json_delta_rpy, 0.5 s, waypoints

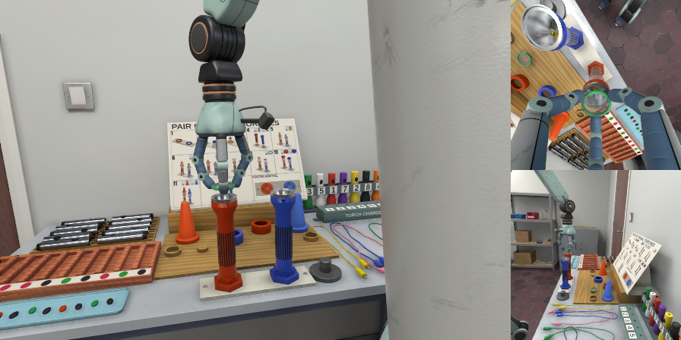R 396 110 218, 0 0 -100, -16 99 0, 39, tips 0 -27 147, 25 14 147, -24 14 146. Base. Camera -134 303 351, 88 -43 -19, -45 -89 -3

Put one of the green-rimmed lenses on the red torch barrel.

{"arm": {"position": {"x": 0.4, "y": 0.0, "z": -10.5}, "rotation": {"roll": -0.4, "pitch": 0.5, "yaw": 0.5}, "grip": 0.17, "thumb": {"thumb_x": 0.0, "thumb_y": 5.5, "thumb_z": -2.5}, "index": {"index_x": -7.1, "index_y": -4.4, "index_z": -2.3}, "middle": {"middle_x": 6.2, "middle_y": -3.3, "middle_z": -2.4}}, "base": {"forward": 0.1, "left": 0.0, "turn_left": 0.0}}
